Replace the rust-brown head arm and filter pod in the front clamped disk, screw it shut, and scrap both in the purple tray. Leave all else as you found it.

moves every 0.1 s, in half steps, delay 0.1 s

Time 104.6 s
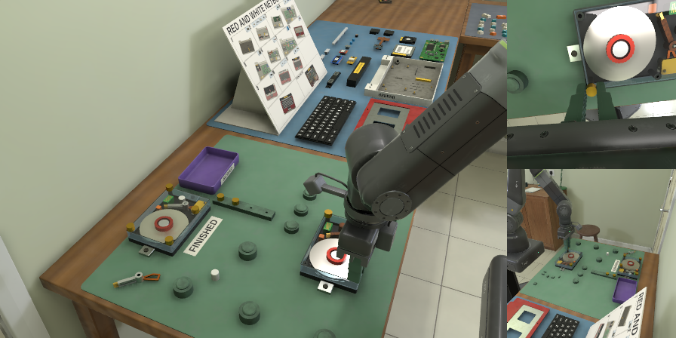C536 R540642371500600500538500592013e582503353

hold
hold
R502496500
R502490500
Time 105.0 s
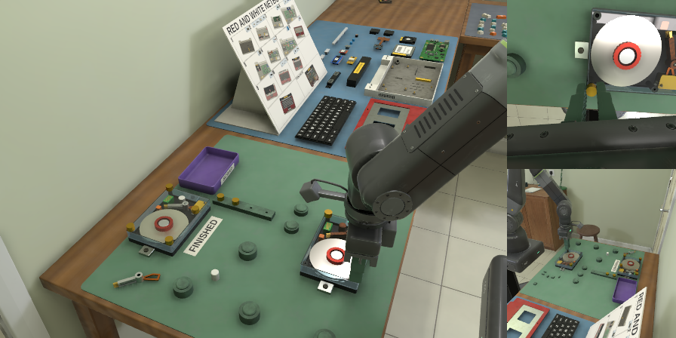C536 R540642371500600500527500596013e582503353

R500484500
R498482502500506500500
R492480510500534500500
R481478521500566502500
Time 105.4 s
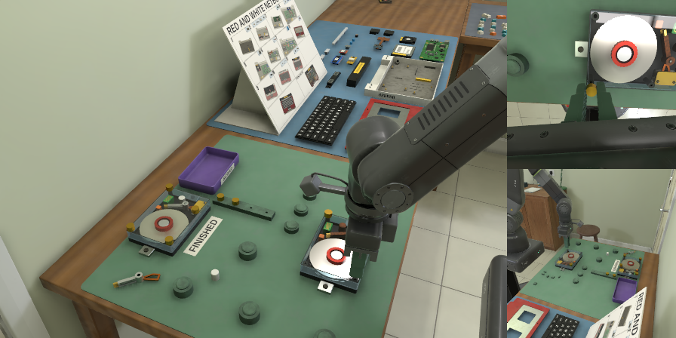C536 R539639372500600500531500595013e585502353

R464480542500590500500
R449486563500604500500
R439494573500612500500
R439498573500614500500
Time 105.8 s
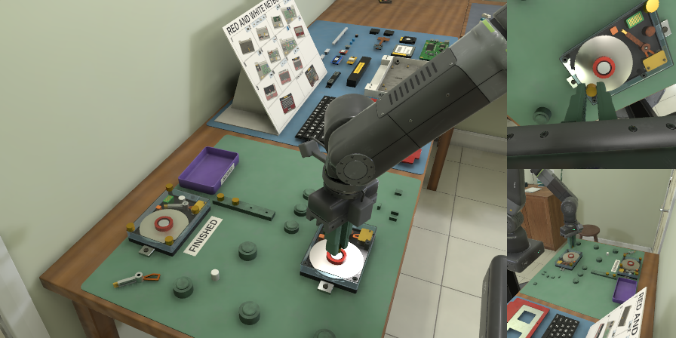C536 R531635382500600500584500554013e583503356

R439498571500614500500
R441498571502612500500
R441500571502612500500
R439500571502614500500
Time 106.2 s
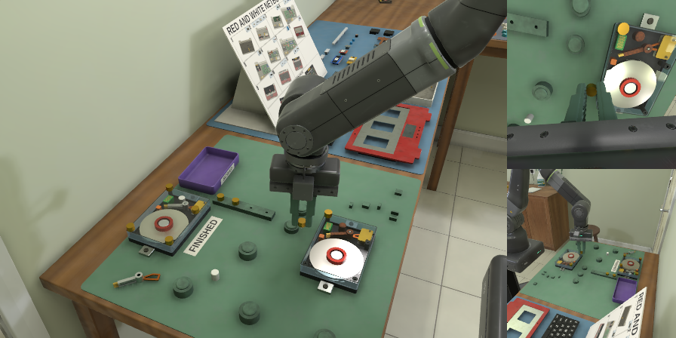C536 R517635397500600500597500474013e573508364

R439500571500614500500
R441502569500612502500
R441508569502612502500
R443516567502612500500
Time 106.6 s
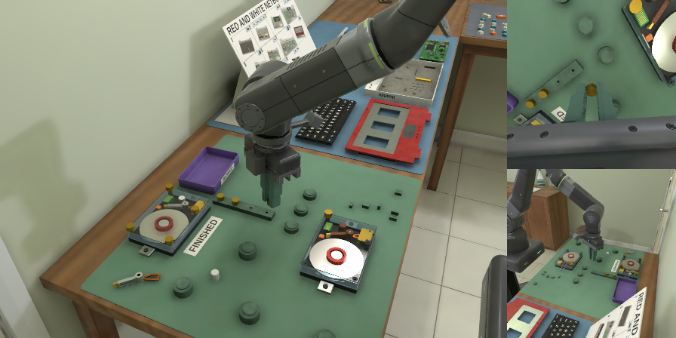C536 R504636412500600500546500411013e563515372

R458530552500600500500
R475536531500582502500
R491530512500548502500
R498518502500518500500
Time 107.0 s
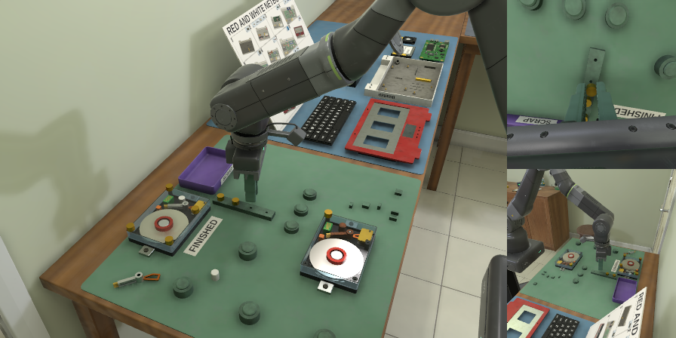C536 R496642422500600500480500402013e554523379

R500512498
R500506498
hold
R502500500
